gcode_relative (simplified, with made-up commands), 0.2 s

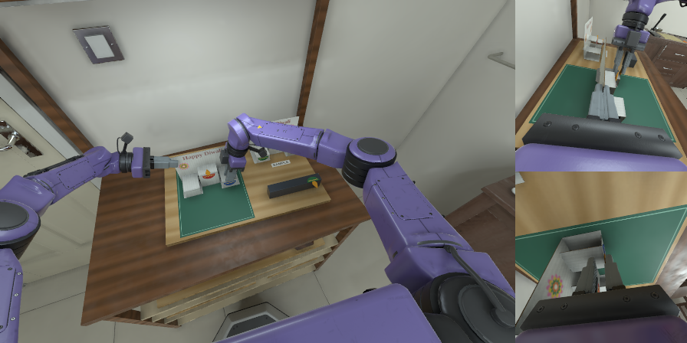R 590 -36 76, 0 30 -95, -100 -4 -1, 18. L 648 138 133, 4 -94 -34, -100 -4 0, 0. Base. Head -15 51. Camera 123 -19 667, 61 -16 -78, -26 -97 0

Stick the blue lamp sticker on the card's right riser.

T1 G91 G1 X-5.1 Y-2.0 Z15.5 A-0.1 B-0.4 C0.0 S26.3
T2 G91 G1 X0.0 Y0.0 Z0.0 A0.0 B0.0 C0.0 S0.0
